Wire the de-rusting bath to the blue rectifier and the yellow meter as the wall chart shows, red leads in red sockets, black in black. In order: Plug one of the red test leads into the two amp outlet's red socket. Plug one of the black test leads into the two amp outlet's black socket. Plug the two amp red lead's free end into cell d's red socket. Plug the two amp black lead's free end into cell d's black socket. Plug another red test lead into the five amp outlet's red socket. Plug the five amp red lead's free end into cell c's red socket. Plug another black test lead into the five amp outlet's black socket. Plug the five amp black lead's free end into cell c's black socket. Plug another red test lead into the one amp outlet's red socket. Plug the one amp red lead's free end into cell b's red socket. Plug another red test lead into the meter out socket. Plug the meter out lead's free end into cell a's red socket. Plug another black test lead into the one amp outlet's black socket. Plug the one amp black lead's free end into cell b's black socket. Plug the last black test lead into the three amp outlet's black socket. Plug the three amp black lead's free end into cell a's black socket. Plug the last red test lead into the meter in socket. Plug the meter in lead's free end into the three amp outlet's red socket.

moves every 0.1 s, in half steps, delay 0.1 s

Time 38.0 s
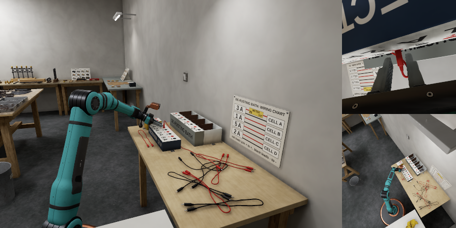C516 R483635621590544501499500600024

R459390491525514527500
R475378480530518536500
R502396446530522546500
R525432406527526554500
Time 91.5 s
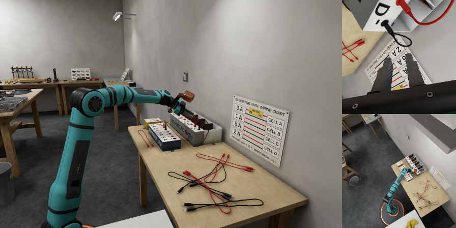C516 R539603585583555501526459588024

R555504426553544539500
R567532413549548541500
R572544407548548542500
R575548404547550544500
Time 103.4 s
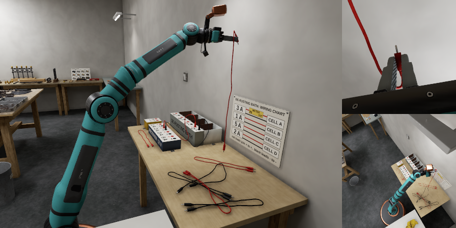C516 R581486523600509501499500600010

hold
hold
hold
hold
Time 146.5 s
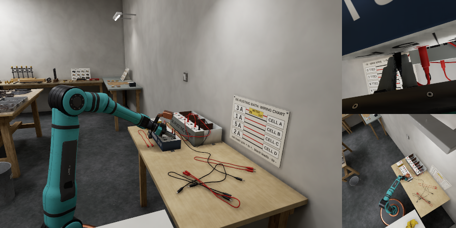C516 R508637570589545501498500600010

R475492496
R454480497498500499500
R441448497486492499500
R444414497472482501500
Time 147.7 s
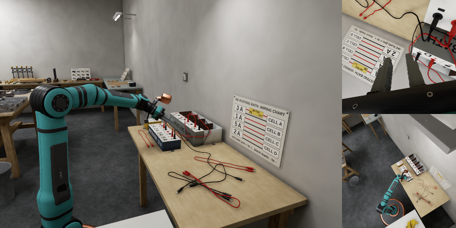C516 R508609556583556494460566564024

R597526398431472530500
R597528398433470534500
R598528396436466537500
R600526398439462539500
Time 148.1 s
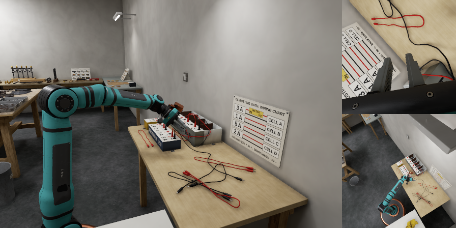C516 R526614538572567481437575521024

R600528398443458541500
R600528398447456542500
R602530397453454544500
R602528397457450545500
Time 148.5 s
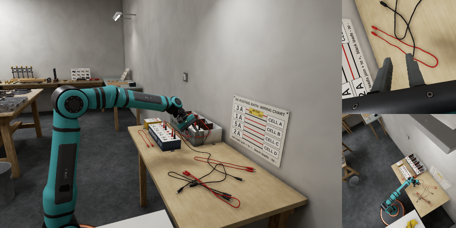C516 R545620519559576473419554477024

R602528397460446545500
R601528399464442543497
R600534403471442541500
R595540410476446537500
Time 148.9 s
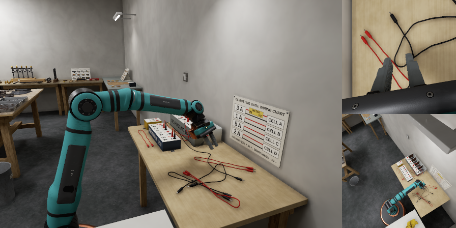C516 R565626500545584472424520439021

R582554424482458527500
R567562440489470517500
R546560460494484508500
R528546476
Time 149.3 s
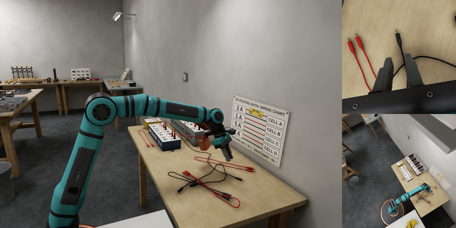C516 R579636487538589474439502421021

R512526491
hold
R497498500500500500500
hold
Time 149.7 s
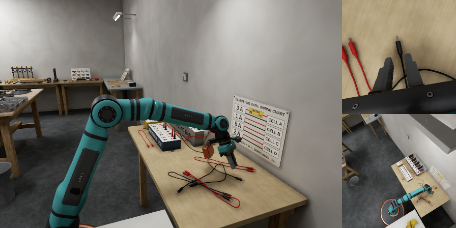C516 R583642484538589474442501419021

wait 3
R496496502
R495496504
hold
hold
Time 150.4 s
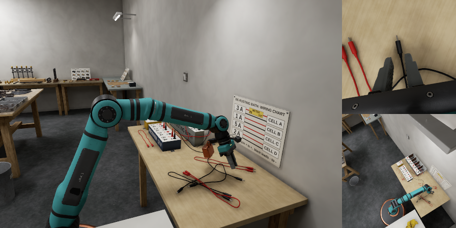C516 R583642484537589474442500419021

hold
R508518493
R518540486
R525556481499500502500
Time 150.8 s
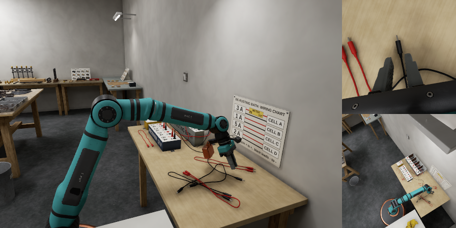C516 R583644484537589474442500419021

R525554481
R521544483
R515536487
R508522493
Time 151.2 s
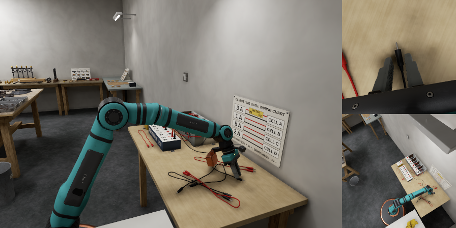C516 R588654480537589473442500419021

hold
hold
R497496500500500500479
hold
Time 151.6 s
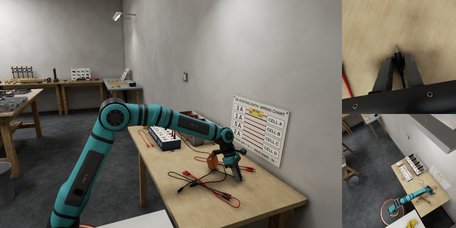C516 R589656480537589473442500419021

hold
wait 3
R496472505501502498500
R494444511502506497500
R487410533506516489500
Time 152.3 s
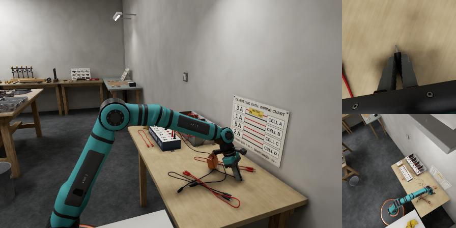C516 R589654480537589473441500419011

R477396556510528480500
R468392584518540471500
R462396602523548464500
R457402614528552461500
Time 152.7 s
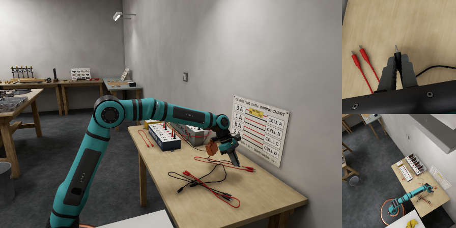C516 R585638489542587473430512430011

R456406618532552459500
R456406618537552458500
R455408617540550458500
R456408618546550457500
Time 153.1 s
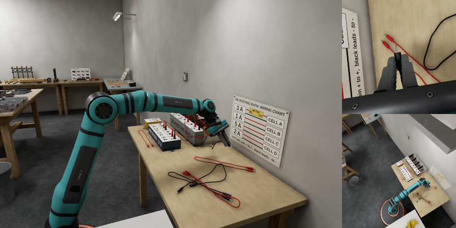C516 R578620511554580472418543462011

R455408620549548457500
R454414621552548459500
R452422624555546459500
R449434628558544461500
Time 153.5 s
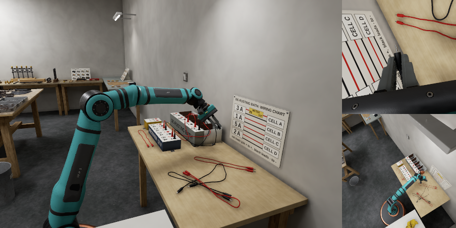C516 R570603533566571476428569506011

R445444630559542463500
R441458634563540465500
R439468637563540468500
R436482638563538471500
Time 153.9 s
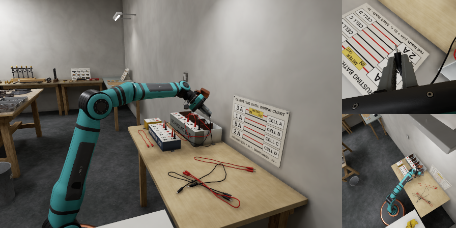C516 R560593558576562481454573551011

R436494638565536472500
R435504637564532473500
R436512635565530475500
R435518632564528476500
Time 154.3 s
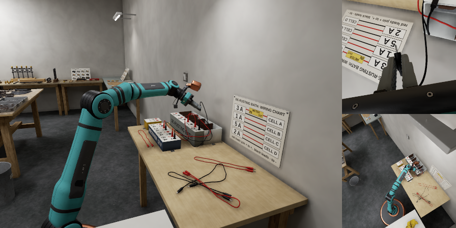C516 R548591585583554486482550585011

R442530627563526478500
R458552607555522482500
R479576580544516486500
R500592546528510494500
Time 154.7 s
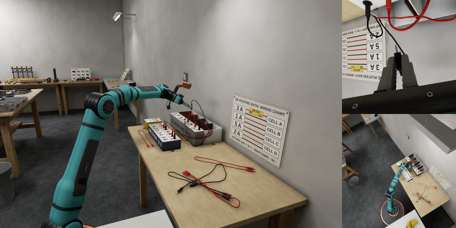C516 R537599611589545491505510599011

R512592520515504497500
R516576502
R512556497
R508528496
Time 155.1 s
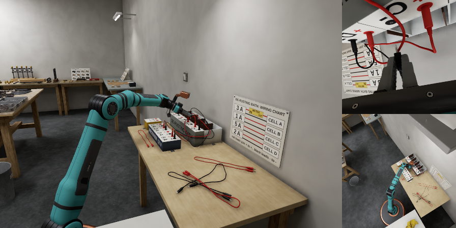C516 R538615615590543493508500600011

R502512497
hold
R500498497
hold
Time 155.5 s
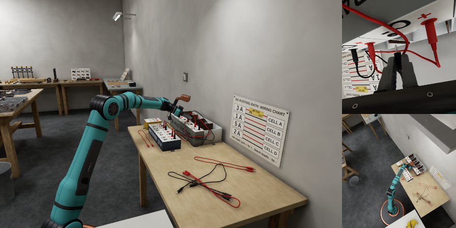C516 R539619615590544493507500600011

hold
hold
hold
R499496494
R501496493
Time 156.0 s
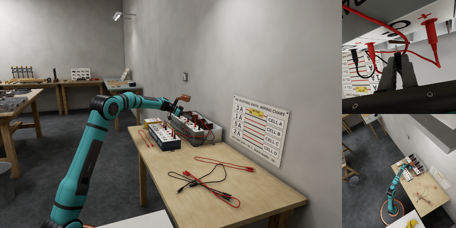C516 R539619615590544493507500600011

hold
hold
hold
R500502500
R502508501502500501500
